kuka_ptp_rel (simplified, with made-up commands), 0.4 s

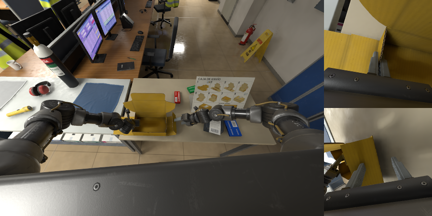R joints 50 43 -99 93 -17 -8 -50, 464 -164 69, 24 60 -77, -8 -77 -63, 65. L joints 60 26 -121 90 -14 -53 -55, 513 171 36, 57 -5 -82, -9 -100 0, 2. Torso joints 930. Base. Head -4 57. Camera 116 -8 813, 54 -4 -84, -8 -100 0

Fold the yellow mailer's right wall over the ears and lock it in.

R: PTP_REL {A1 -3.65, A2 -3.98, A3 1.12, A4 1.67, A5 9.38, A6 -4.92, A7 -1.10}
R: GRIP(60.0)
L: PTP_REL {A1 -0.02, A2 -0.08, A3 0.03, A4 -0.01, A5 -0.10, A6 -0.10, A7 0.06}
L: GRIP(0.0)
